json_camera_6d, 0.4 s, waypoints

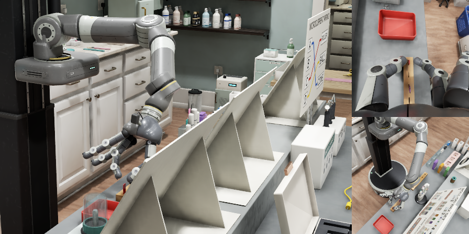R -141 160 1645, -37 88 -28, -88 -25 40, 17, tips 0 -22 176, 30 123 159, 0 19 178, -30 122 159. Camera 1536, 2 -96 -27
{"arm": {"position": [-0.141, 0.160, 1.645], "rotation": [-0.281, -0.396, -0.874, -0.885, -0.246, 0.396], "gripper": 0.017, "thumb": [0.000, -0.022, 0.176], "index": [0.030, 0.123, 0.159], "middle": [0.000, 0.019, 0.178], "ring": [-0.030, 0.122, 0.159]}}

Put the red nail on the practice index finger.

{"arm": {"position": [-0.140, 0.164, 1.647], "rotation": [-0.280, -0.397, -0.874, -0.886, -0.244, 0.395], "gripper": 0.017, "thumb": [0.000, -0.021, 0.175], "index": [0.030, 0.125, 0.157], "middle": [0.000, 0.019, 0.178], "ring": [-0.030, 0.125, 0.156]}}
